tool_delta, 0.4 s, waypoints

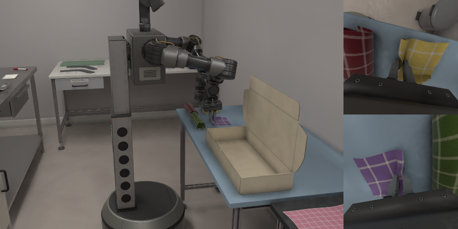R 252 762 2012, 5 100 6, -99 6 -16, 12. L 213 761 2228, 6 100 -5, 99 -5 16, 12. Base. Camera 776, 0 34 94, 100 1 0

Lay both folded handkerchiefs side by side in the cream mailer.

R500497501500500500497 L500504501500500500495 B500500500
